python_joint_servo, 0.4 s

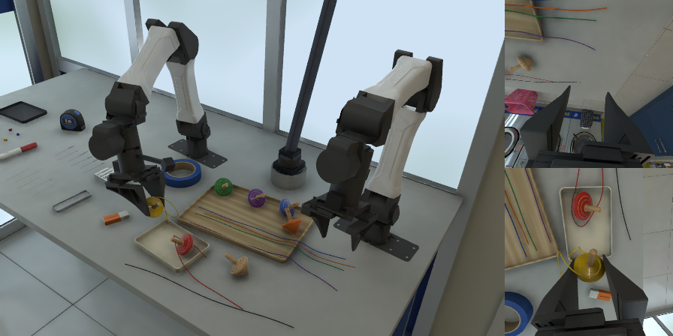R joints 18 12 105 51 76 101, 392 -106 80, 11 29 -95, 98 12 15, 46. L joints -2 -18 114 66 91 1, 280 310 146, 31 2 -95, -6 100 1, 61. Camera 933 603 750, -66 -52 -54, -63 78 2
right.servo_j([0.311, 0.213, 1.839, 0.886, 1.330, 1.764])
right.gripper.move(0.046)
left.servo_j([-0.039, -0.321, 1.988, 1.159, 1.583, 0.017])
left.gripper.move(0.061)

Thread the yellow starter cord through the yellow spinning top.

right.servo_j([0.376, 0.288, 1.892, 0.753, 1.340, 1.826])
right.gripper.move(0.042)
